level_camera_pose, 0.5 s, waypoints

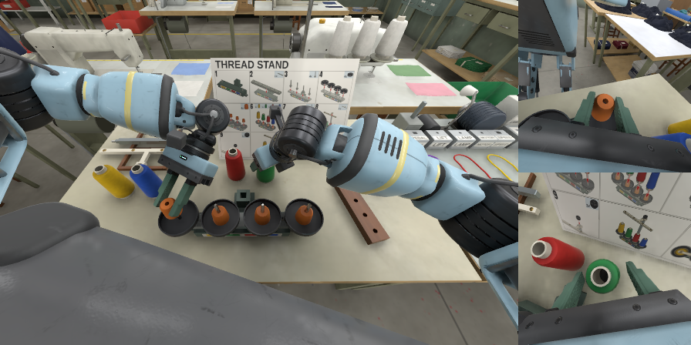R 21 381 325, -26 86 43, 86 0 51, 74. L -192 334 163, -43 49 -76, -87 -1 49, 34. Base. Head 17 53. Camera 1220, 0 80 60, 100 0 0
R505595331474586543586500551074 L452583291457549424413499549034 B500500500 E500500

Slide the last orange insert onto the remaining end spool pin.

L452593291457549424413500549020
